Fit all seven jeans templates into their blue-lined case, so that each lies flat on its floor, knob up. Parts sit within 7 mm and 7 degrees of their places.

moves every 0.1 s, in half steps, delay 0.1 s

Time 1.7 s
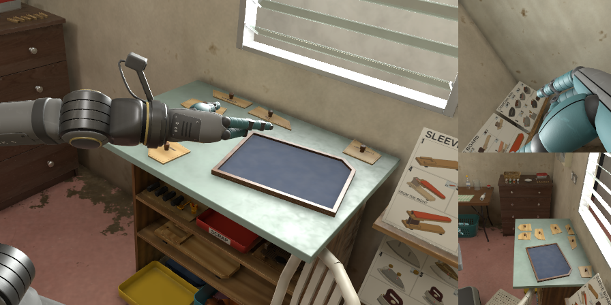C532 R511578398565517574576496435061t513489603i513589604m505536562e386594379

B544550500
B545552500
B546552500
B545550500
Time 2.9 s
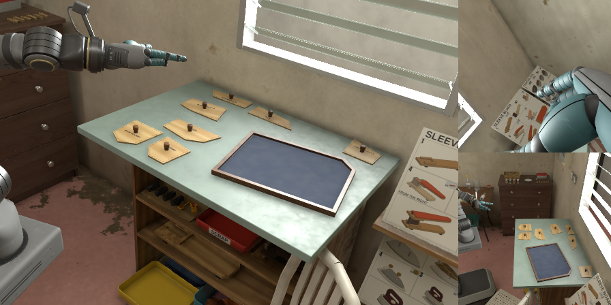C532 R476578458564517574576496435061t513489603i513589604m505536562e351594440

B510500494
B522500486
B534500479
B545499472
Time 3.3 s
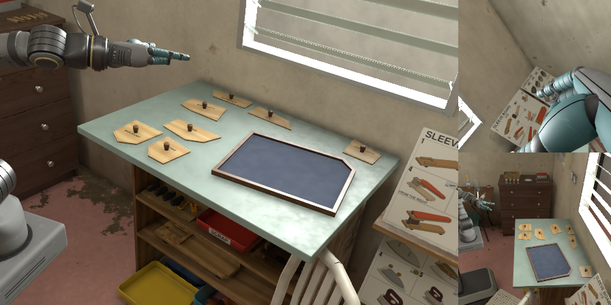C532 R478578460566517573574496433061t513489603i513589604m505536562e352594445

B553499467
B560499462
B565499460
B567499459
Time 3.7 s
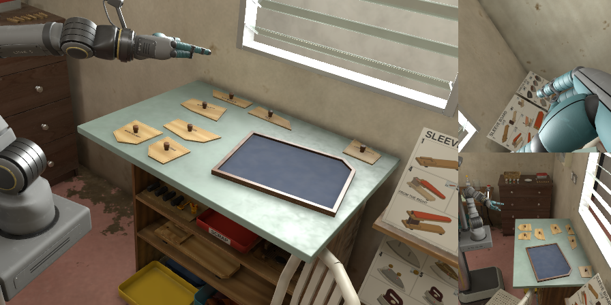C532 R490578472573517566567496426061t513489603i513589604m505536562e362594468

B565499459
B562499461
B556499465
B549500469
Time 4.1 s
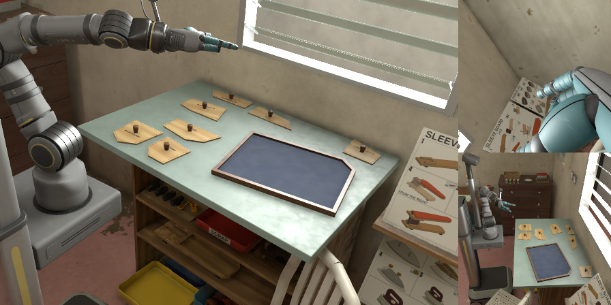C532 R505578484581517557558496419061t513489603i513589604m505536562e377594495

B539500475
B527500483
B515500491
hold
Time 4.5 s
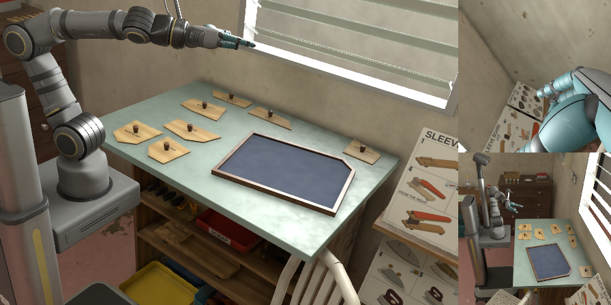C532 R514578490584518551553496415061t513489603i513589604m505536562e388594511

hold
hold
hold
hold
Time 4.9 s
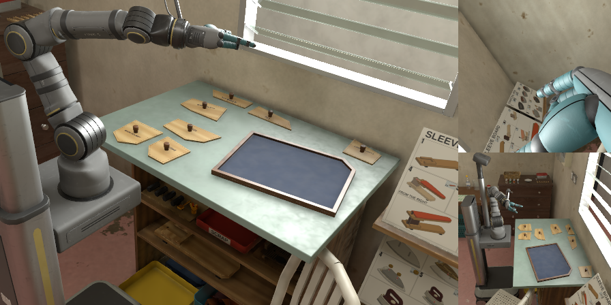C532 R514578489584517551552496415061t513489603i513589604m505536562e389594512

R504502502
R513506509498496504500
R532516524496490508500
R553530545493482514500e534480466
R574548570489474521500e553472451
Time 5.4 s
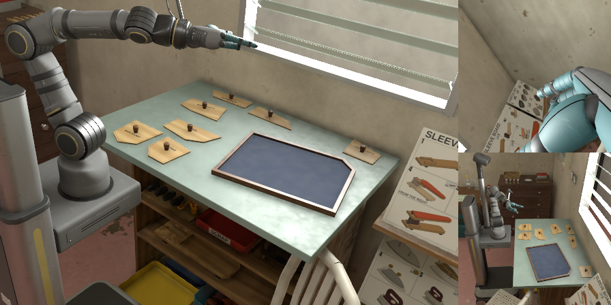C532 R515578491583519552554496416061t513489603i513589604m505536562e390594511

R592566597484466527500e575468443
R604586628476458534500e597468448
R608608660470452536500e620474459
R602628690464448536500e635482476
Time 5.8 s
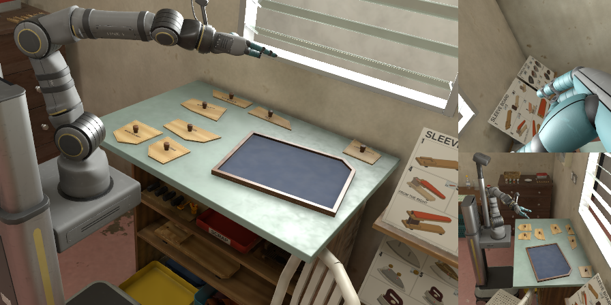C532 R528588504569534563568498427061t513489603i513589604m505536562e401589503

R587644717460444534500
R566658734456442531500
R541664742454442527500
R512666738453444521500e620532567
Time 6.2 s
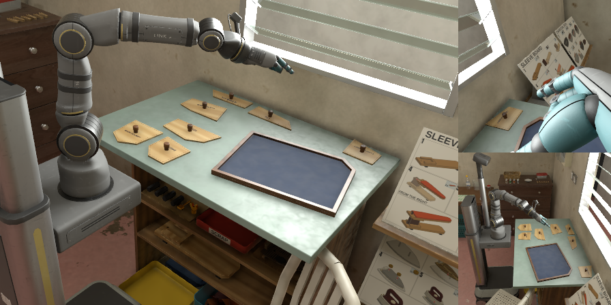C532 R542611537539560569587500450061t513489603i513589604m505536562e423587501

R490660723455448515500
R470646700458454509500
R462626669464460504500
R462600629472468502500
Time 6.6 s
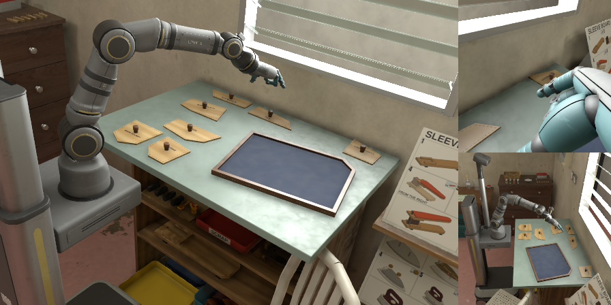C532 R542638573513580559598501478061t513489603i513589604m505536562e441593513

R469568586480478501500
R481538547
R491516521496494500500
hold
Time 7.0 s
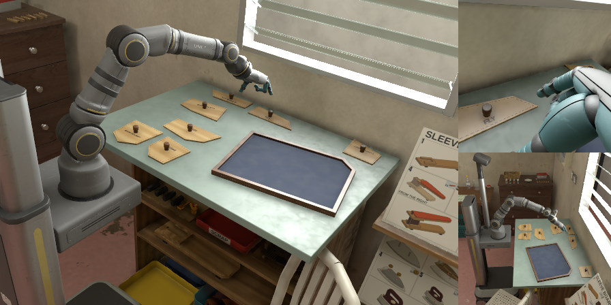C532 R536651590504587549600500492061t513489603i513589604m505536562e446597521

hold
hold
R511500513500496500500t500504501i500497501
R524500529500490500500t500509501i500491501
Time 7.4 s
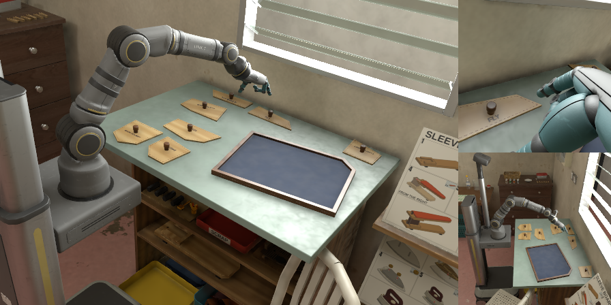C532 R536652591503587548600500493061t513490603i513589604m505536562e446598522

R537502546500484500500t500511501i500489501
R545510555500480500500t500513500i500487500
R547536555502480500500t500512500i500488500
R545566551502482500500t500512500i500488500
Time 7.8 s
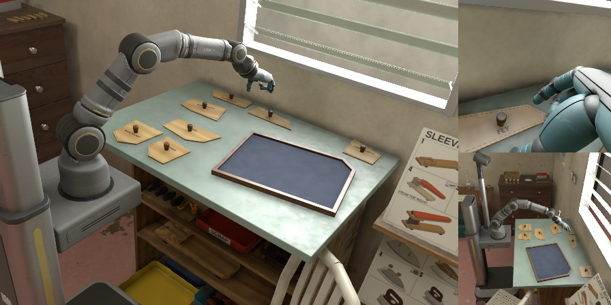C532 R541653599499588548600500502040t513503605i513574605m505536562e453603525

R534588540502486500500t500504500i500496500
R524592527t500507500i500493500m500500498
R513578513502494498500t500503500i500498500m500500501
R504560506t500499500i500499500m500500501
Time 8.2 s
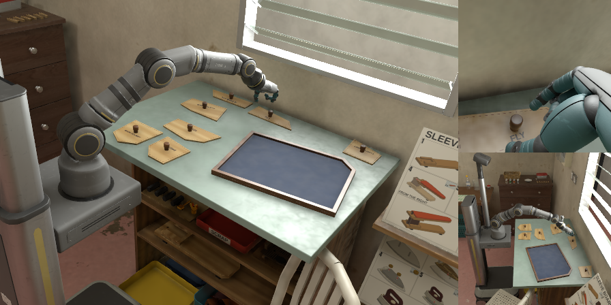C532 R547666605495588548600501510026t513512605i513565605m505537561e462614529

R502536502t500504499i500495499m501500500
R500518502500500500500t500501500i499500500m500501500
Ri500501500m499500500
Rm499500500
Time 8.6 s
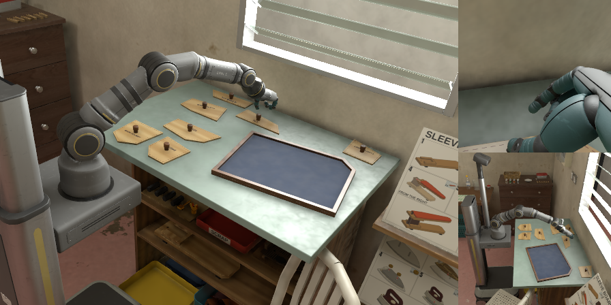C532 R547672605495587548599500511023t513514604i513563605m505537562e463616530

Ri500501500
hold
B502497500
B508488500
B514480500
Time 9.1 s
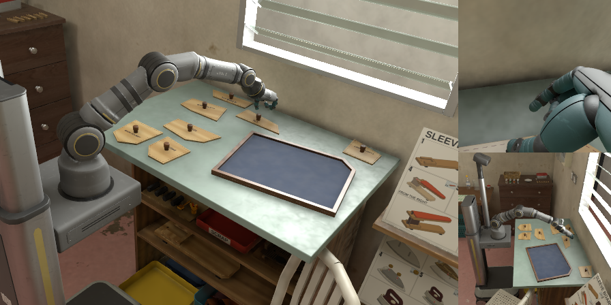C532 R547673605495587548599500511024t513514605i513565605m505537562e464617530

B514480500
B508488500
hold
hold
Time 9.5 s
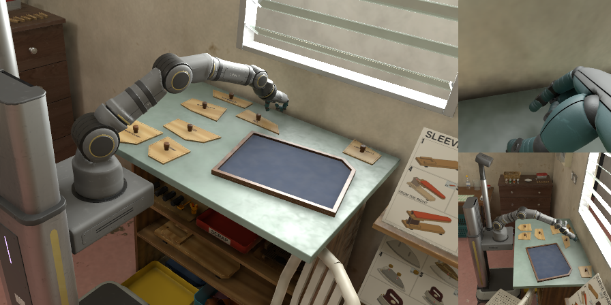C532 R557673605495587548599500511024t513514605i513565605m505537562e472617530

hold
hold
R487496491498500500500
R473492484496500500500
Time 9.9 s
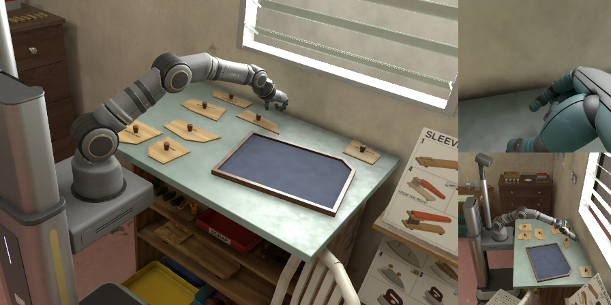C532 R556673605495587548599500511024t513514605i513565605m505537562e472617530

R454490471492500498500
R442494461490500499500
R444496461490500499500
R452498469492500500500
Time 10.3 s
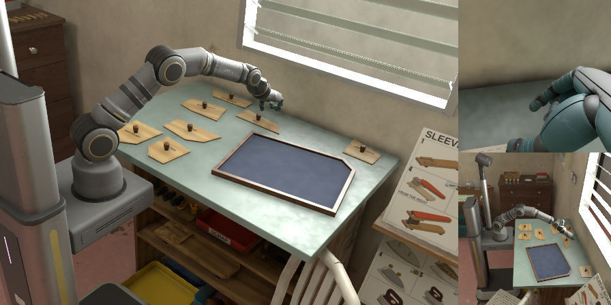C532 R550672601496589545599499511024t513514605i513565605m505537562e467610528

R471500480
hold
hold
hold
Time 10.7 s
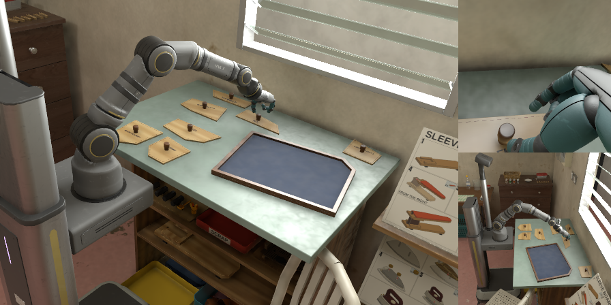C532 R544672597496590543599500511024t513514605i513565605m505537562e462604526

hold
R498516508t500503500i500498500m501500500
R497530516498500500500t500505500i500496500
R495542520t500505500i500496500
R497540520t500505500i500496500
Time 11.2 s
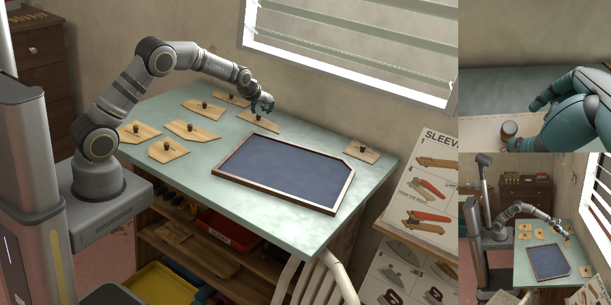C532 R543674598495591542599500511021t513516605i513563605m505537562e463605527

R499528514t500504500i500496500
R500514506t500504500i500496500
Rt500505500i500496500
Rt500505500i500496500
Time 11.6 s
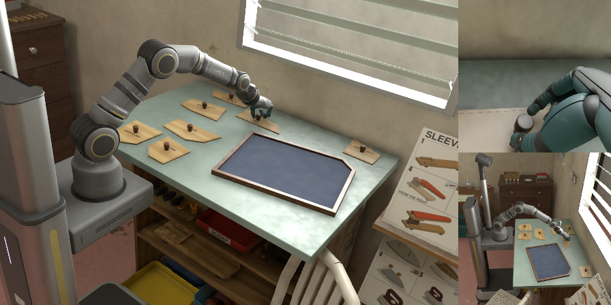C532 R543679601495591542599500511014t513521605i513558605m506537562e463608530

R500500500t500505500i500496500
Rt500505500i500496500
Ri500495500
Rt500503499i500497499
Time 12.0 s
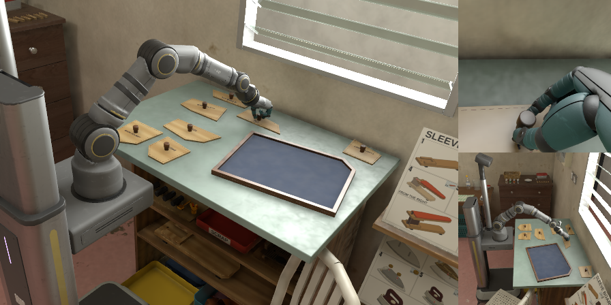C532 R543679601495591542599500511007t513526605i513554606m506537562e463608530

R500488500t500507498i501494498m500500498
R500466498t500509497i501492497m500500497
R497442480500498500500t500509497i501491498
R493428450500496500500m500500497
R487430413500494500500
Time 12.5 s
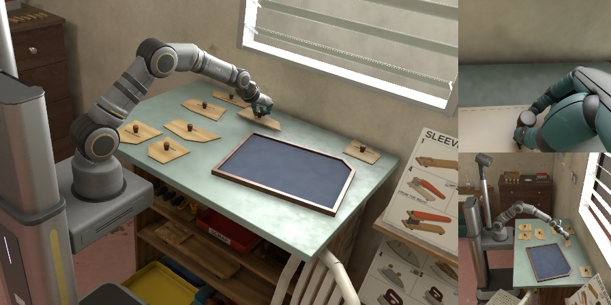C532 R543675600495591542599500511005t513527604i513553605m506537560e462606529

R483438381500492500500t501508498m500500497
R479456359500490500500
R477470347500490500500
R476484341500490500500m500500498
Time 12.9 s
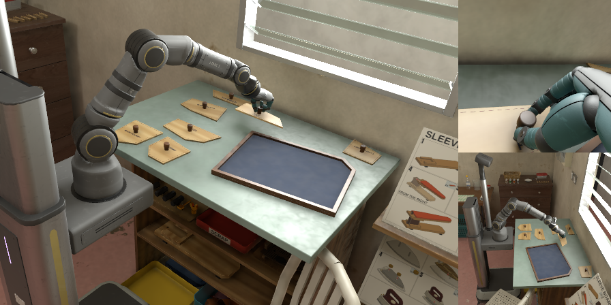C532 R540665583494591542599500514005t513527604i513553606m506537557e457597515

R476492341500490500500
R476498341500488500500
R476500341500488502500m500500498
R476500339500488502500
